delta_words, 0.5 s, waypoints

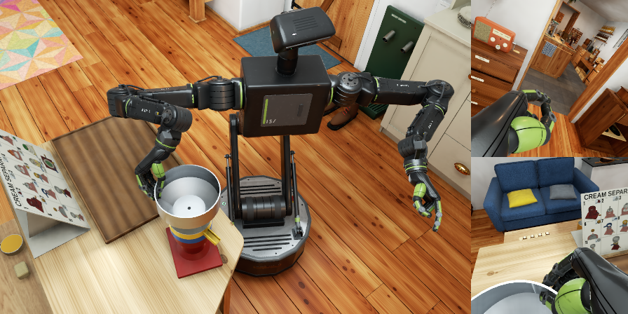R -190 903 623, 22 81 -55, -98 19 -11, 0, tips 16 41 123, 22 52 125, 2 53 125, -13 50 121, -28 50 109. L 540 945 593, -57 43 -71, -78 0 63, 0, tips 32 -78 94, 29 -110 121, 6 -40 64, -10 -37 59, -22 -38 54. Base. Camera 1965, 3 76 65, 100 -3 0

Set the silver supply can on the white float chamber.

R down 2 near 1 tipaway 0t501500500i500499500m500499500r500499500l500500500 L right 0t501500500i500500500m500500500r500500500l499501500 B500500500
